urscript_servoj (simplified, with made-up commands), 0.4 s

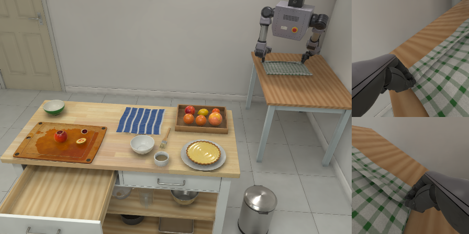R joints 32 -5 42 30 -50 -47, 589 -122 25, -8 13 -99, 80 59 1, 0, tips 14 39 125, 21 51 126, 5 50 124, -12 43 56, -28 40 51. L joints -17 -3 96 -5 -41 17, 382 249 26, 5 -15 -99, -97 -23 -1, 0, tips 11 -47 123, 21 -49 125, 5 -60 123, -12 -43 56, -28 -40 50. Torso joints 574. Base. Camera -2738 -407 1452, 71 39 -58, 49 -87 2
right: servoj([0.5581, -0.0916, 0.7336, 0.5183, -0.8658, -0.8124])
right: rq_move(255)
right: set_thumb([0.014, 0.039, 0.125])
right: set_index([0.021, 0.051, 0.126])
right: set_middle([0.005, 0.050, 0.124])
right: set_ring([-0.012, 0.043, 0.056])
right: set_little([-0.028, 0.040, 0.051])
left: servoj([-0.2937, -0.0552, 1.6824, -0.0857, -0.7148, 0.2971])
left: rq_move(255)
left: set_thumb([0.011, -0.047, 0.123])
left: set_index([0.021, -0.049, 0.125])
left: set_middle([0.005, -0.060, 0.123])
left: set_ring([-0.012, -0.043, 0.056])
left: set_little([-0.028, -0.040, 0.050])
set_torso([0.574])
set_base([0.000, 0.000, 0.0000])

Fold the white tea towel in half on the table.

right: servoj([0.5727, -0.1086, 0.6983, 0.5035, -0.7836, -0.8175])
right: set_thumb([0.018, 0.062, 0.116])
right: set_index([0.020, 0.038, 0.121])
right: set_middle([0.005, 0.044, 0.120])
right: set_little([-0.027, 0.040, 0.051])
left: servoj([-0.2619, -0.0363, 1.6571, -0.0702, -0.7218, 0.3016])
left: set_thumb([0.017, -0.066, 0.114])
left: set_index([0.020, -0.036, 0.119])
left: set_middle([0.005, -0.057, 0.121])
left: set_little([-0.027, -0.040, 0.051])
